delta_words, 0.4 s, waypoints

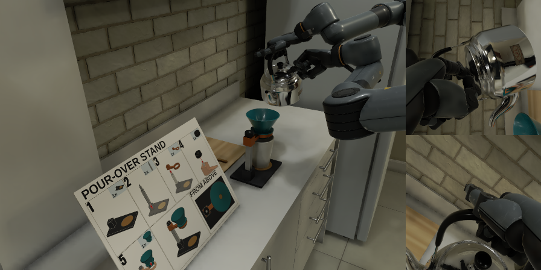R 228 308 1104, -20 98 9, -79 -22 57, 0, tips 67 95 79, 25 46 64, 6 45 56, -14 42 50. L 283 325 1014, -78 63 2, 16 24 -96, 0, tips 35 -77 94, 30 -110 120, 6 -40 65, -13 -37 59. Base. Camera 1466, -2 45 89, 100 5 0

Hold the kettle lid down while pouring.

R right 2 up 6 near 3 tipaway 2 tipright 1t500500500i500500496m500502497r500501498 L right 1 up 1 near 2t500500501i500500500m500500499r500500500 B500500500
